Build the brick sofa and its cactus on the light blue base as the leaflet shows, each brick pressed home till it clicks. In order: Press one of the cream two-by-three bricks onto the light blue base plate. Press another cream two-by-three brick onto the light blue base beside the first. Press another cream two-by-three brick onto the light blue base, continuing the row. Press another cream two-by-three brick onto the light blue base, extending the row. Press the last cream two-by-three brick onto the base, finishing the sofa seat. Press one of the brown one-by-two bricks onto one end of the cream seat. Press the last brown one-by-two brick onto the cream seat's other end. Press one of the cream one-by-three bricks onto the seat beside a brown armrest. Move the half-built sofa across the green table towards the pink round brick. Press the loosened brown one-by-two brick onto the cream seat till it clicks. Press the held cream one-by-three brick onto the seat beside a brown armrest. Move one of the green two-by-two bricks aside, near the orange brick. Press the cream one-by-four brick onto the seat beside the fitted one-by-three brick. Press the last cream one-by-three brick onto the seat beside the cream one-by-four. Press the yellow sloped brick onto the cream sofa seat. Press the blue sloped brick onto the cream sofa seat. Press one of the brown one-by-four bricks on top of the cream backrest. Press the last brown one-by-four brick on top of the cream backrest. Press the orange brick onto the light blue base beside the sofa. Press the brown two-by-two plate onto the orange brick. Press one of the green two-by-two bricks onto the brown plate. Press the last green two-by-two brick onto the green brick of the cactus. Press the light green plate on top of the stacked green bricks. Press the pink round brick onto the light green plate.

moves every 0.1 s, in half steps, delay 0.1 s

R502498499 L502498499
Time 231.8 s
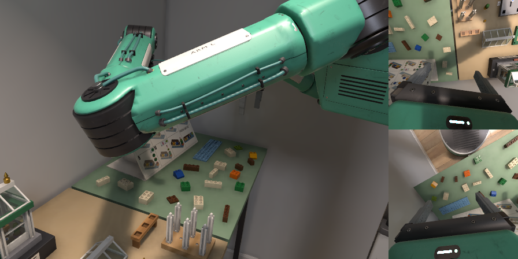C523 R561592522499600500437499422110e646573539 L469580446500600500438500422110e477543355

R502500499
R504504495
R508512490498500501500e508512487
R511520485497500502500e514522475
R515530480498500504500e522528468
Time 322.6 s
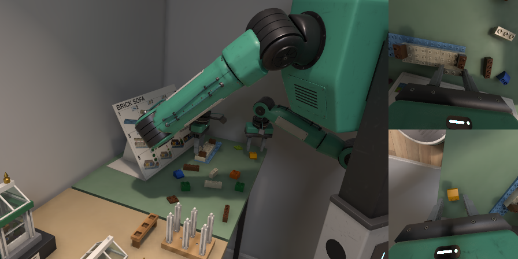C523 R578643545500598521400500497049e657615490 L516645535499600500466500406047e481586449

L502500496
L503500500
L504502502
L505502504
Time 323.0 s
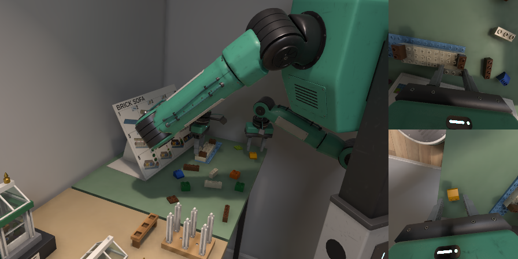C523 R578643545500598521400500497049e657615489 L516646535499600500466500406047e481586449

hold
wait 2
L502512499
L502522496
L502528496
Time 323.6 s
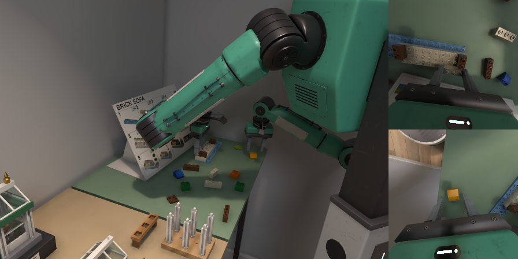C523 R578643545500598521400500497049e657615490 L517646535499600500466500406047e482586450

hold
L502518496
L503508498
L503504498
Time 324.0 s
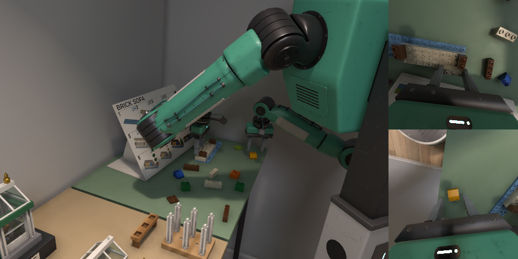C523 R578643545500598521400500497049e657615490 L516646535499600501466500406047e482586449

hold
L503504498498500501500
hold
hold
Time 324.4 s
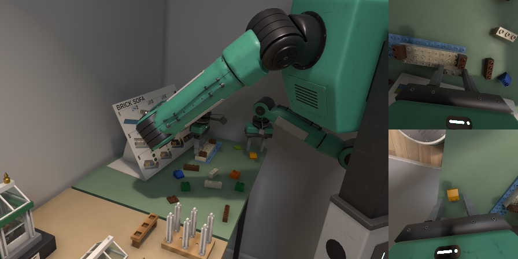C523 R578643545500598521400500497049e657615490 L516646535499600500466500406047e482586449

L503498498501498504500
L504492495503496508500
L505496497503498508500
L505502497
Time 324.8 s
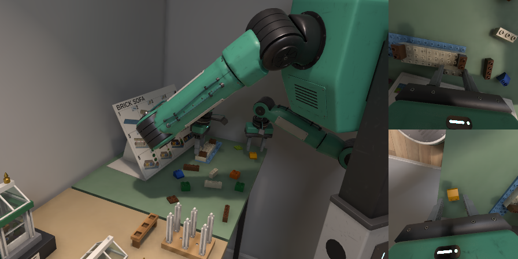C523 R578643545500598521400500497049e657615490 L517646535496600501467500406047e482587449

hold
L502500496
L502500499
L502502503
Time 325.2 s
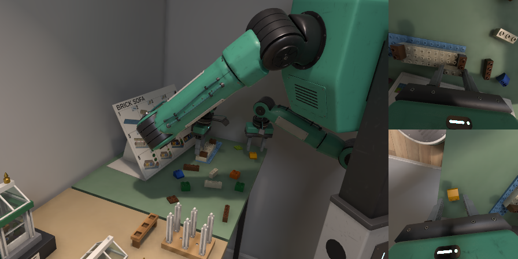C523 R578643545500598521400500497049e657615490 L517646535495600502467500406047e482587449

L503502505
hold
hold
hold
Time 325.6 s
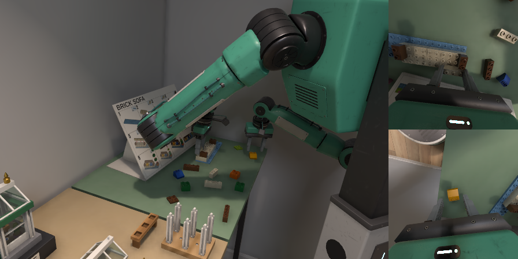C523 R578643545500598521400500497049e657615490 L517646535495600502467500406047e483587450

L502496496500498500500
L503492493500496500500
L503496493
L504502495
hold
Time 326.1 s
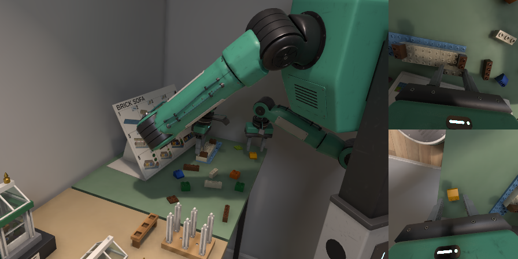C523 R578643545500598521400500497049e657615490 L517645534495600502469500405047e482587449

L503500498
L503500500
L505500504
hold
hold
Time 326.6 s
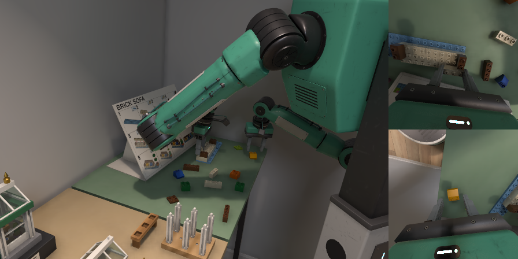C523 R578643545500598521400500497049e657615490 L518646534495600502469500405047e483587449

hold
L502496499
L504492499500498500500
L504496499
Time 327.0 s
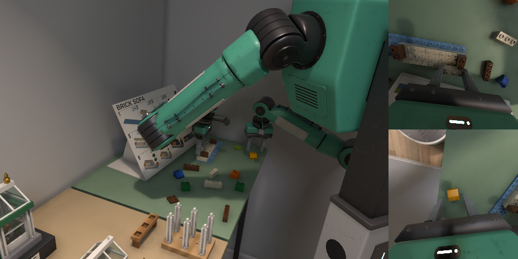C523 R578643545500598521400500497049e657615490 L518646535495600501469500405047e483587449

L505502497
hold
L502500496
L503500500
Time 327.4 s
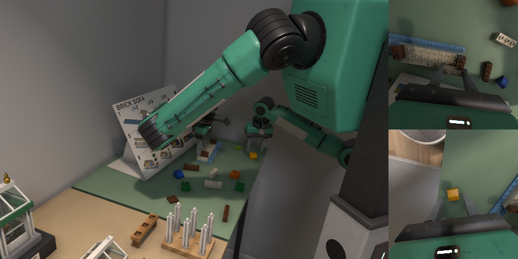C523 R578643545500598521400500497049e657615490 L518646534495600502470500405047e483588449

L503500505
hold
hold
hold
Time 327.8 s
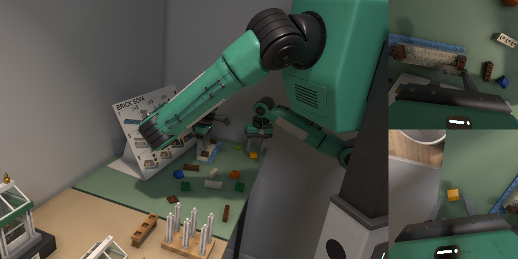C523 R578643545500598521400500497049e657615489 L519646535495600501470500405047e483588450

L502510499
L502518496
L502520496e501500502
hold
L503508498
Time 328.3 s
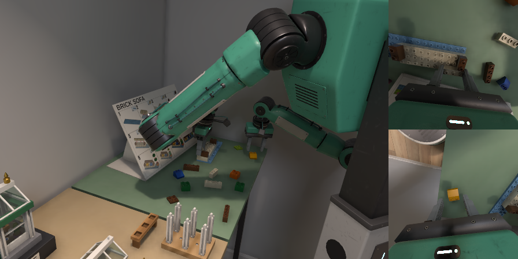C523 R578643545500598521400500497049e657615490 L519647535495600502470500405047e483588450

L502500499
L502498499
hold
hold
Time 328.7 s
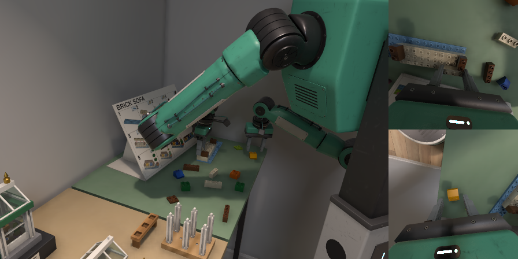C523 R578644545500598521400500497049e657615490 L518647535495600502470500405047e483587450

hold
L503498498500500503510
L502498499500500503507
hold
L502498499500500500500
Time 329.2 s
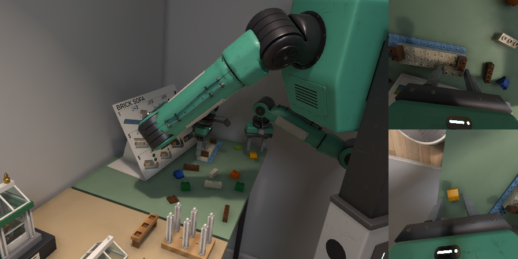C523 R578643545500598521400500497049e657615489 L519647535494600502470500405056e483587450

L503494498
L502476499
L504456495499500498480
L509450464499496498500
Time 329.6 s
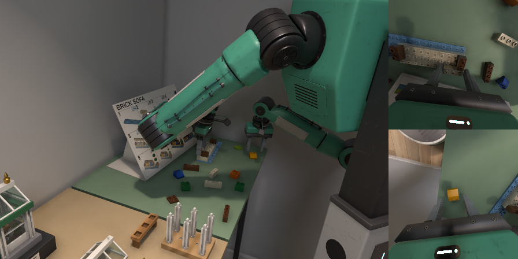C523 R578643545500598521400500497049e657615489 L519645535494600502470500405054e483587450

L517456430500492497500
L524472395500488497500
L528486376499484496500e476490409
L531498366498482497500e477486401
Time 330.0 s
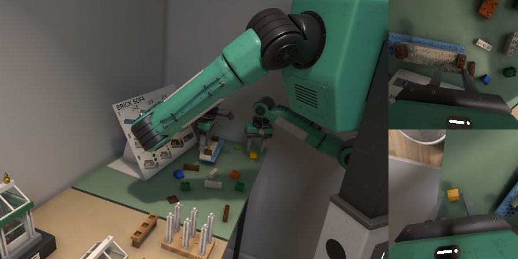C523 R578643545500598521400500497049e657615489 L521637523496600501475500403047e479585440

L531504369498484497500e482482401
L530518375498484497500e487480401
L527528388499486496500e492478411
L521534415498490497500e496482435
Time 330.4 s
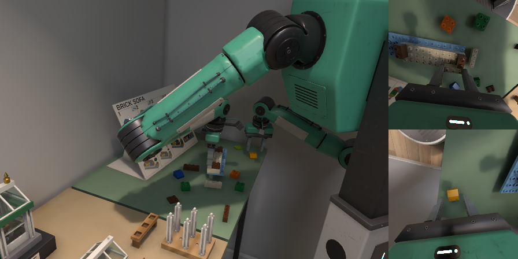C523 R578643545500598521400500497049e657615490 L527638495498600500487500401047e475582419

L514538439496494498500
L507528471
L504522485
hold
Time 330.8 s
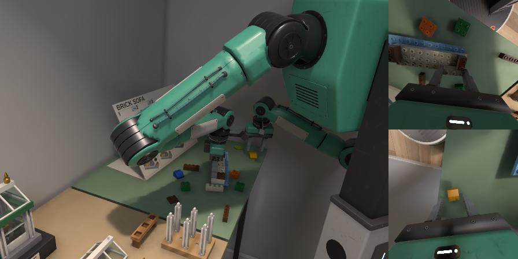C523 R578643545500598521400500497049e657615490 L530642484500600502492502400047e474578409

hold
L507510495496520501500
L513500501498542501500
L521498505498572501500
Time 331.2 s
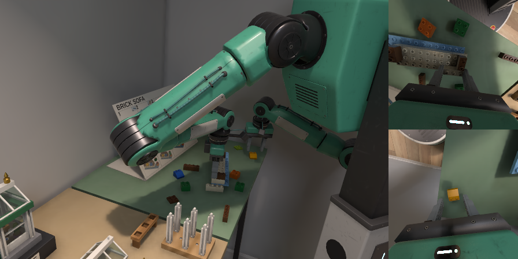C523 R578644545500598521400500497049e657615490 L530642483500600502487502401047e474578409

L529498507500596503500
L532498504500610503500
L534498503498616501500e487492551
L532502504498614501500e489492554
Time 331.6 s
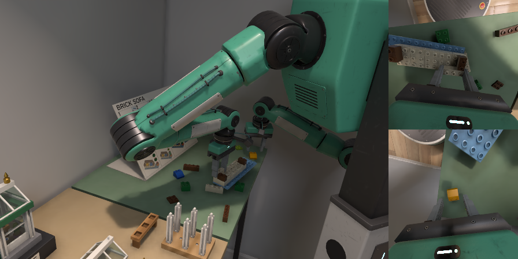C523 R578643545500598521400500497049e657615490 L535641484499600502431501428047e472578416

L529508504498606501500e493496549
L526514502497584500500
L518518497497558500500
L509518496498530501500
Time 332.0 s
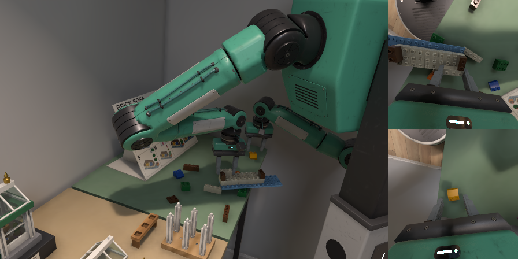C523 R578643545500598521400500497049e657615490 L541642486500600501400501494047e470576426

hold
L504520495
hold
hold
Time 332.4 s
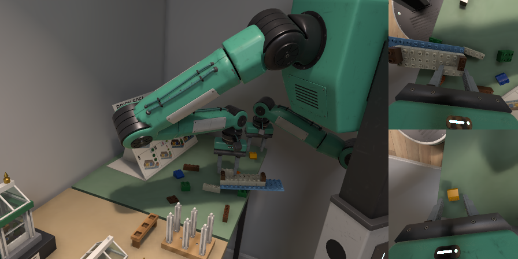C523 R578643545500598521400500497049e657615490 L542642486501600501400500508047e470576428

L497508492498484501500
L490500490500462500500
L479498483498434501500
L470498477498412501500
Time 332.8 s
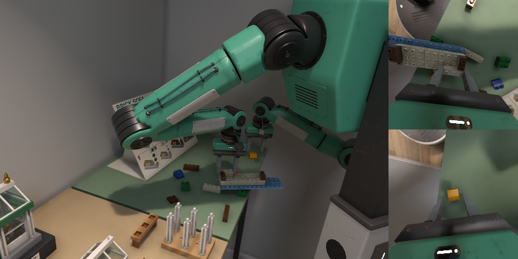C523 R578644545500598521400500497049e657615490 L540641485501600501400501490047e470576425

L467498474500398500500e499488447
L467498474500394500500e499486447
L468504476498394501500e501488448
L471508476497402500500
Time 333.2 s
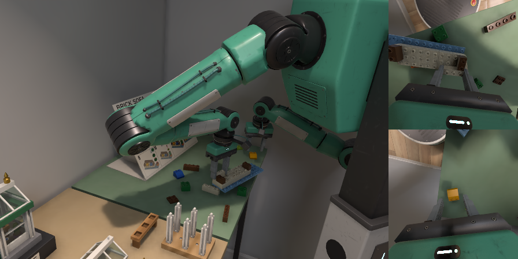C523 R578643545500598521400500497049e657615490 L533642479500600500433500426047e470574415

L477512482500426500500
L484514487500448500500
L492510491500472503500
L498506497
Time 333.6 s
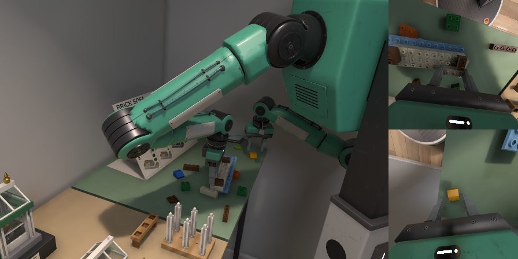C523 R578643545500598521400500497049e657615490 L529644476501600500476501403047e470572406

hold
hold
hold
L508498501500518500500
L514498502500540500500
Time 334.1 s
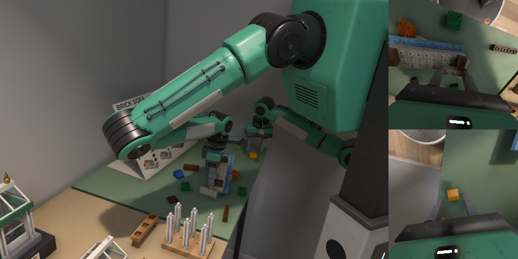C523 R578643545500598521400500497049e657615490 L528644476500600500478500403047e471573405

L523498506500570500500
L532498507500592500500
L536498509501604502500e494508548
L537498511501610502500e493506553
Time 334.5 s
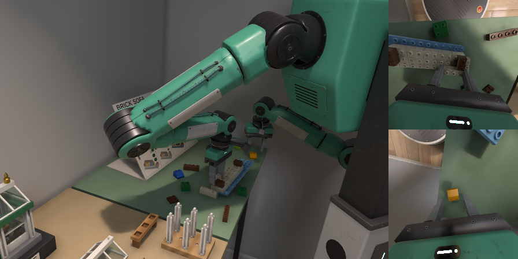C523 R578643545500598521400500497049e657615490 L533644477500600500436500423047e470574410

L536498509500608500500e496504554
L535500508500602500500
L528500505500580500500
L519500503500554500500
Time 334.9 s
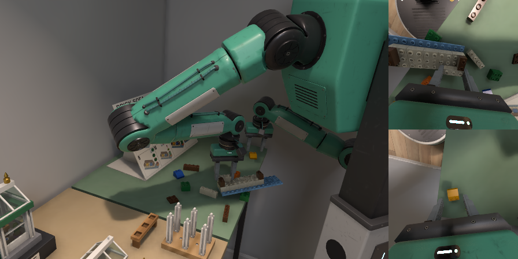C523 R578643545500598521400500497049e657615490 L540644479500600500400500490047e469575421

L510500500500528500500
hold
hold
hold
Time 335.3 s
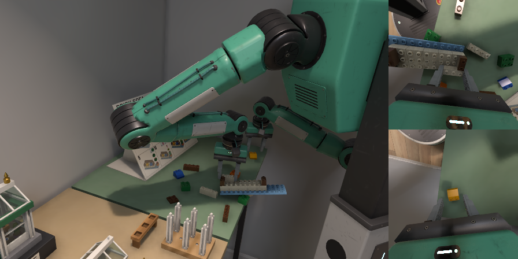C523 R578643545500598521400500497049e657615490 L542644480501600500401501516047e469575424

hold
hold
L502500499
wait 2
L492494491501478502500
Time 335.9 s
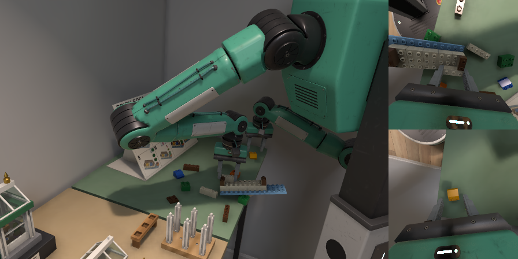C523 R578643545500598521400500497049e657615490 L542644480501600500401501516047e469575424

L481492484500452500500
L466490475500420500500
L456494468500394500500
L449498465498382501500e486462434
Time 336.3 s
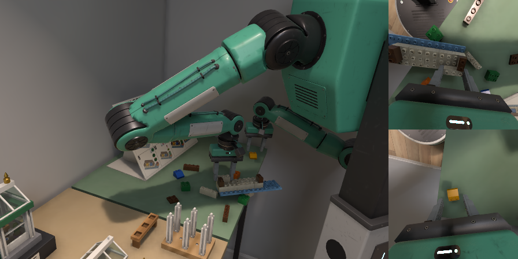C523 R578643545500598521400500497049e657615490 L536643476500600500404500473047e468573418

L450500467498386501500
L459504473500406500500
L474508479501436502500
L488506489501466502500
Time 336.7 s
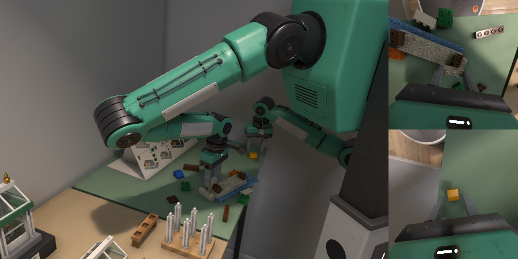C523 R578643545500598521400500497049e657615490 L527644470500600500447500415047e466565405

hold
L500498500500498500500
hold
L502498499
